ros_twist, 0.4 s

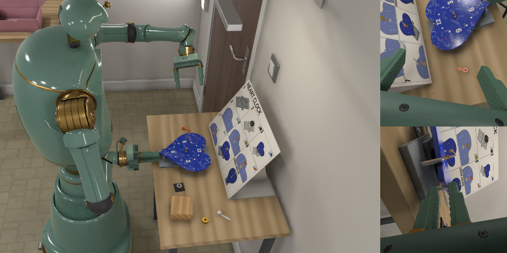R 322 -84 37, 100 -3 -1, 1 0 100, 15. L 486 135 235, 2 -70 -72, -82 39 -41, 98. Base. Camera 185 -1157 1252, 17 70 -69, 98 -17 7

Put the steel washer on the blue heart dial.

right_twist: {linear: {x: -0.009, y: -0.054, z: 0.005}, angular: {x: 0.32, y: 0.17, z: 0.13}}
right_gripper: {position: 0.019}
left_twist: {linear: {x: -0.010, y: 0.005, z: -0.082}, angular: {x: 0.44, y: -0.85, z: -0.99}}
left_gripper: {position: 0.091}
cmd_vel: {linear: {x: 0.000, y: 0.000}, angular: {z: 0.000}}
